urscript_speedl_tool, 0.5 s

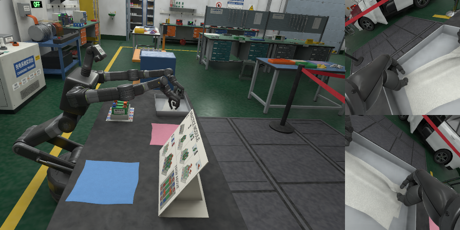R 61 670 1501, -1 100 3, 100 1 -7, 6, tips 16 32 123, 16 62 124, 6 43 74, -10 40 65, -21 39 59. L 98 669 1709, -4 97 -24, -99 -1 14, 4, tips 16 -33 123, 16 -60 125, 6 -43 73, -10 -40 65, -22 -39 59. Base. Camera 1513, 3 44 90, 100 -8 0

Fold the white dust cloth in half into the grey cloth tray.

speedl(in_tool([-0.003, -0.007, 0.017, 0.00, -0.01, -0.04]), a=5) # right
rq_move(255) # right
set_thumb([0.001, 0.014, -0.002]) # right
set_index([0.002, -0.012, -0.002]) # right
set_middle([0.000, 0.000, 0.000]) # right
set_ring([-0.001, 0.000, 0.000]) # right
set_little([0.000, 0.000, 0.000]) # right
speedl(in_tool([-0.006, 0.001, 0.015, -0.02, -0.01, 0.00]), a=5) # left
rq_move(241) # left
set_thumb([-0.002, 0.011, 0.005]) # left
set_index([-0.001, -0.014, 0.005]) # left
set_middle([-0.001, -0.001, 0.003]) # left
set_ring([0.000, 0.000, 0.004]) # left
set_little([-0.001, 0.000, 0.004]) # left
set_base([0.000, 0.000, 0.000])
